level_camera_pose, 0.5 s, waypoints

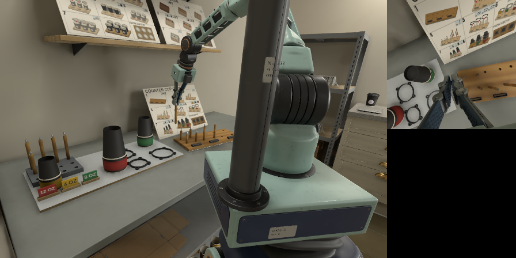R -79 207 1020, -24 92 32, 80 0 60, 4. Camera 445, 1 33 95, 100 -4 0
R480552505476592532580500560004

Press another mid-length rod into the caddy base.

R516566532478591534583500555000
